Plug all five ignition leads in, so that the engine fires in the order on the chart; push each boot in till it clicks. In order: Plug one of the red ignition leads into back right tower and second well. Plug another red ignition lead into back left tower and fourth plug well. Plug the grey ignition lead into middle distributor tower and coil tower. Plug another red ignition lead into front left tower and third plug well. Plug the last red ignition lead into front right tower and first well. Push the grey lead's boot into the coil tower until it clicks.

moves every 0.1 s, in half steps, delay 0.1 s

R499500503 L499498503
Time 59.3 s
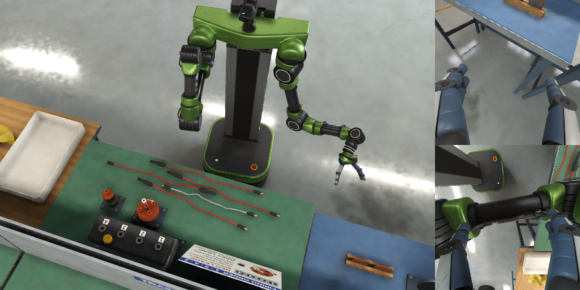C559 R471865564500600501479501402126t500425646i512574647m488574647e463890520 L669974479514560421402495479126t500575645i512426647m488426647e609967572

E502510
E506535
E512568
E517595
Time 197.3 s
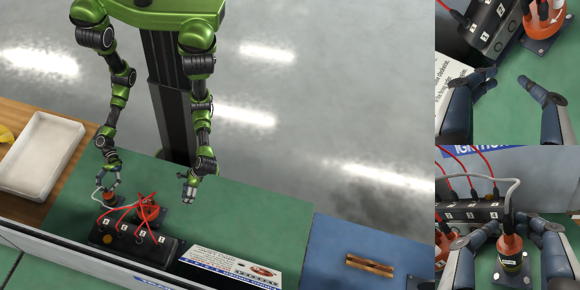C559 R364926449483513402402500517028t500477645i512522647m488522646e380878578 L457925434463574444474549583033t500526645i512475647m488476646e475880536

Rt500505500i500495500m500495500
hold
Rt500505500i500495500
Rt500505500i500494500m500495500
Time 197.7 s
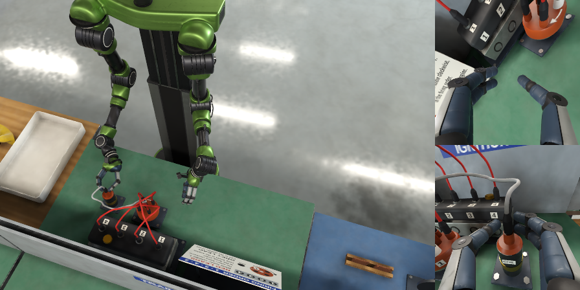C559 R364926449483514402402500517020t500481645i512518647m488518646e380878578 L457925434463574444474549583033t500526645i512475647m488476646e475880536

Rt500505500i500494500m500495500
Rt500505500i500494500m500495500
Rt500504498i500495498m500497499
Rt500515493i500487494m500489495
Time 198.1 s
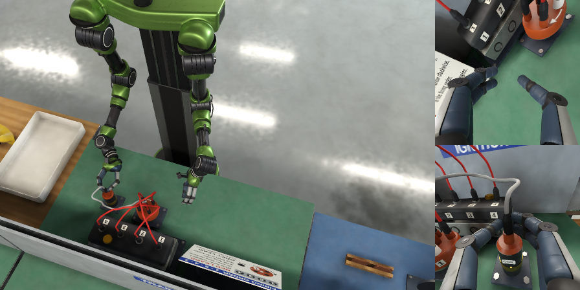C559 R364926449483514402402500518013t500484646i512514648m488515647e380878578 L457925434463574444474549583033t500526645i512475647m488476646e475880536

Rt500524487i500480490m500481491
Rt500527485i500478489m500479490
R501502504496500499500i500478489m500479490
R501506504490500501500
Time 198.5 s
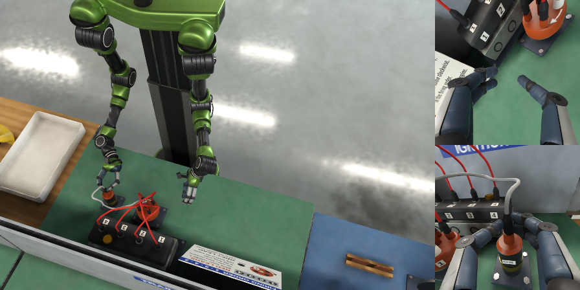C559 R364926449483513402402500518010t500486644i512513646m488514646e380878578 L457925434463574444474549583033t500526645i512475647m488476646e475880536

R501512504488500502500i500477489
R501516504
R501522504
R499526504
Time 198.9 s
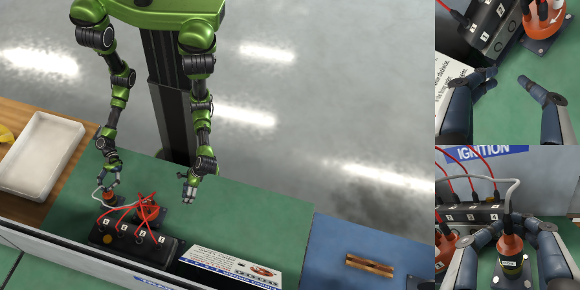C559 R364926449482507402402500518010t500487644i512513647m488514646e379878577 L457924434463574444474549583033t500526645i512475647m488476646e475880536

R499528504
L497500499
hold
hold
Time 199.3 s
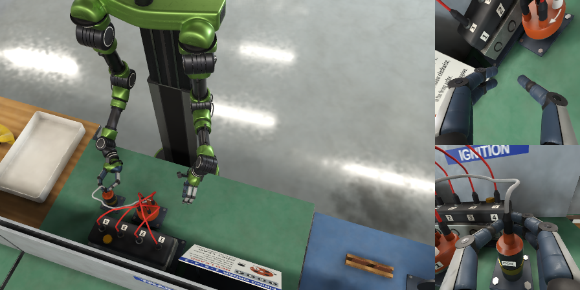C559 R364927449483506402402499517010t500487644i512513647m488514646e379879576 L457924434463574444474549583033t500526645i512475647m488476646e475880536

hold
R499514504
R499502504
R499496504
R501494504
R501494504
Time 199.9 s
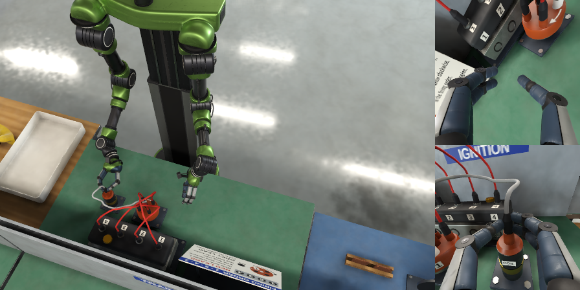C559 R364927449483507402402500518010t500487644i512513647m488514646e379879577 L457925434463574444474549583033t500526645i512475647m488476646e475880536

hold
hold
hold
Rt500514494i500488495m500489496
Rt500499500i500499500m500499500
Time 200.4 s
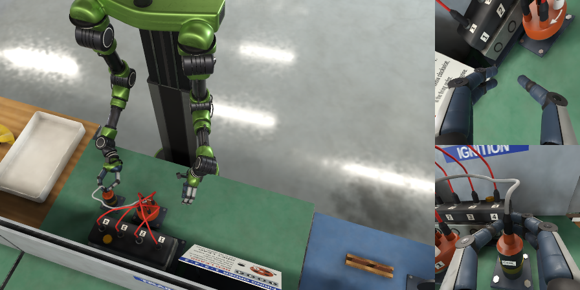C559 R364926449482508402402500518011t500486644i512514647m488514646e380878578 L457925434463574444474549583033t500526645i512475647m488476646e475880536

Rt500498500i500501500m500501500
Rt500498500i500502500m500502500
R501496502t500497500i500503500m500503500
Rt500494500i500507499m500506499
Rt500494501m500505500
hold
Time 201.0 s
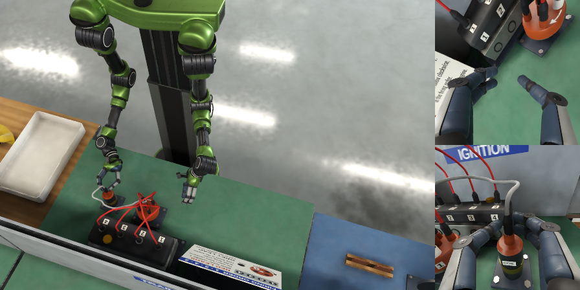C559 R364926449483508402402500518022t500480645i512519647m488519646e380878578 L457925434463574444474549583033t500526645i512475647m488476646e475880536

Ri500502500
hold
R502498518m500501500
R507496544503498503500
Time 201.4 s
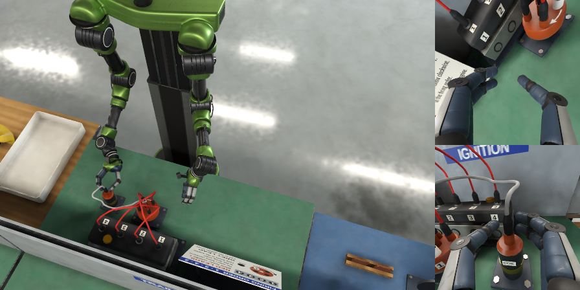C559 R364926449482508402402500518027t500478645i512522646m488521646e380878578 L457925434463574444474549583033t500526645i512475647m488476646e475880536

R517494566510492509500
R525492574517486519500
R532492567526482525500
R536494555529480530500
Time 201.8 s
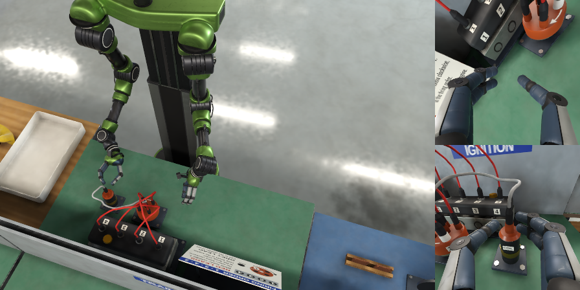C559 R367925458486513402401493513027t500477645i512522646m488522646e383876585 L457925434463574444474549583033t500526645i512475647m488476646e475880536

R538496544532478531500
R540498537533478533500
R543496534534478533500
R547496532534478531500
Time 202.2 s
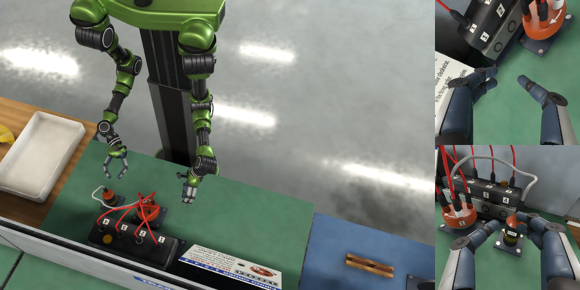C559 R374925466495530405404473496027t500477645i512522646m488522646e386871594 L457925434463574444474549583033t500526645i512475647m488476646e475880536

R546496531534478531500
R548496528532478531500
R547496526533478533500
R547496526533478533500
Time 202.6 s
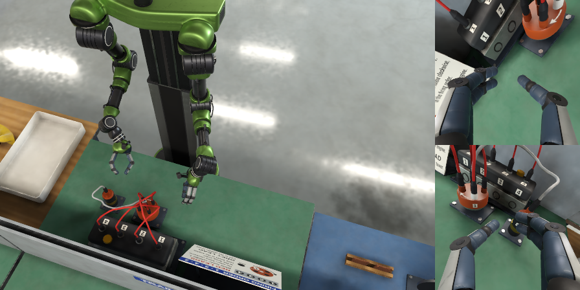C559 R381925471500545411410461481027t500477645i512522646m488522646e381870598 L457925434463574444474549583033t500526645i512475647m488476646e475880536

R545496525533478533500
R542498524532480531500
R537498521529482528500
R534496518526484525500
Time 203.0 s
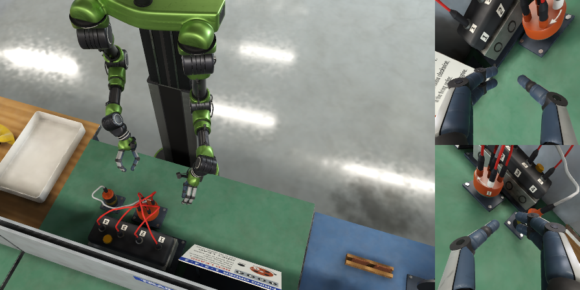C559 R388925475500560420422450463027t500477645i512522646m488522646e371871598 L457925434463574444474549583033t500526645i512475647m488476646e475880536

R526496514519488517500
hold
hold
hold
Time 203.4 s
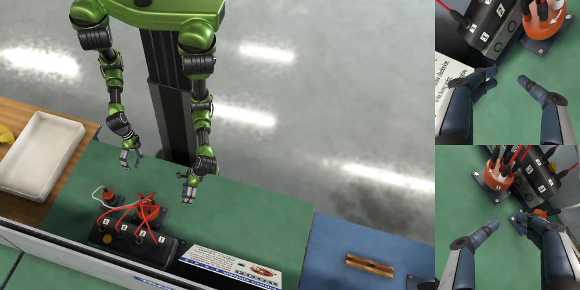C559 R392925477499567426429447453027t500477645i512522646m488522646e365872594 L457925434463574444474549583033t500526645i512475647m488476646e475880536

R501500502501500502500
hold
hold
hold
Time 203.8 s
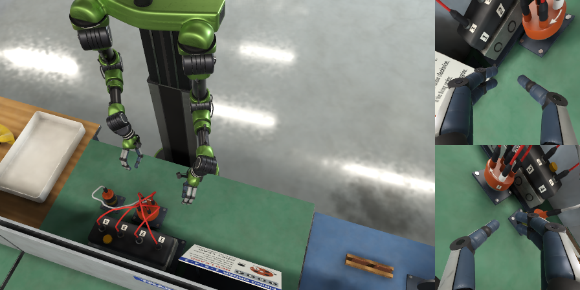C559 R392925477499568426430447453027t500477645i512522646m488522646e365872594 L457925434463574444474549583033t500526645i512475647m488476646e475880536

hold
hold
hold
hold
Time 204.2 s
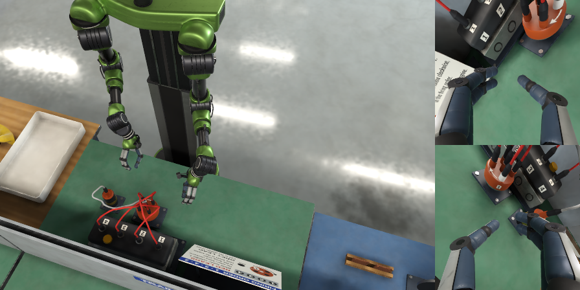C559 R392925477499568426430447453027t500477645i512522646m488522646e365872594 L457925434463574444474549583033t500526645i512475647m488476646e475880536

hold
hold
hold
hold
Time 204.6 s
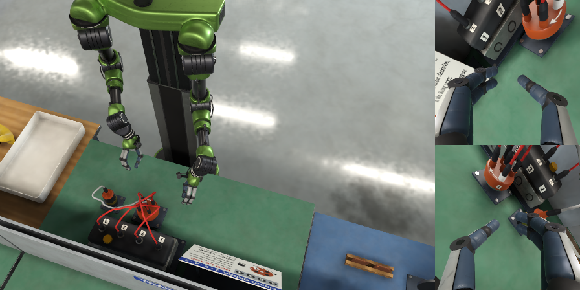C559 R392925477499568426430447453027t500477645i512522646m488522646e365872594 L457925434463574444474549583033t500526645i512475647m488476646e475880536

done
